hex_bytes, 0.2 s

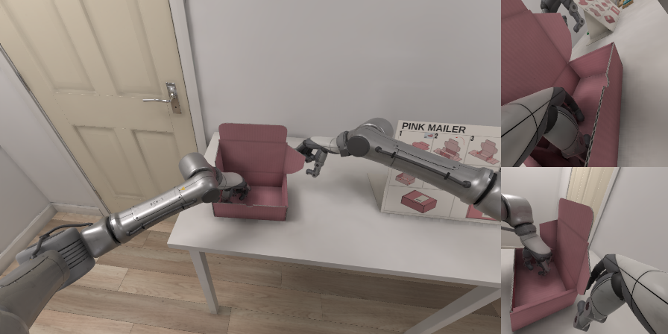R 167 514 556, -32 95 -7, -60 -14 79, 13, tips 16 30 122, 18 72 124, 7 47 80, -11 44 72. L -52 642 524, 1 100 0, -81 1 -59, 15, tips 16 -29 120, 18 -73 120, 7 -47 76, -11 -44 68. Base. Camera 645, 0 67 74, 100 0 0

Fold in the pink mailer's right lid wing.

97F7FF8906837F1A25E0A800800800800800800800800800800800800800800800800800800E127FF8238127FB7E380D8007FF7E48008007EF800800800
